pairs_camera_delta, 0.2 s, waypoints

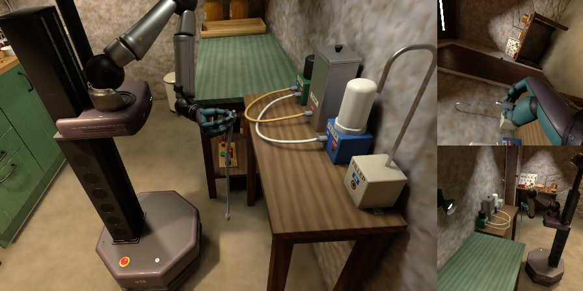R 32 -82 773, 89 -8 -45, -23 78 -58, 14, tips 14 30 124, 24 58 125, 5 60 125, -10 43 56, -22 42 51. Base. Camera 1402, -7 -78 -62

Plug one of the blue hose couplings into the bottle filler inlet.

position x=+11 y=+21 z=-42 rotation rx=-6.5 ry=+3.7 rz=+9.8 grip=-14 thumb thumb_x=+5 thumb_y=+31 thumb_z=-13 index index_x=-3 index_y=-15 index_z=-7 middle middle_x=+0 middle_y=-15 middle_z=-8 ring ring_x=+0 ring_y=+0 ring_z=+0 little little_x=+1 little_y=-1 little_z=+1 | base forward=+0 left=+0 turn_left=+0.0
